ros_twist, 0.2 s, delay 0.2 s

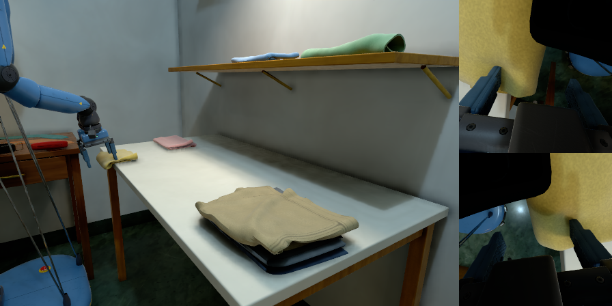R 350 -43 17, 17 0 -99, 99 0 17, 93. L 351 83 17, 17 0 -99, -99 0 -17, 94. Base. Camera 160 -1315 350, 52 82 -25, 84 -54 0

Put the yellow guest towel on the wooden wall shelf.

right_twist: {linear: {x: 0.002, y: -0.002, z: -0.019}, angular: {x: -0.03, y: -0.57, z: 0.02}}
right_gripper: {position: 0.093}
left_twist: {linear: {x: 0.003, y: -0.002, z: -0.020}, angular: {x: 0.00, y: -0.53, z: -0.04}}
left_gripper: {position: 0.093}
cmd_vel: {linear: {x: 0.000, y: 0.000}, angular: {z: 0.00}}
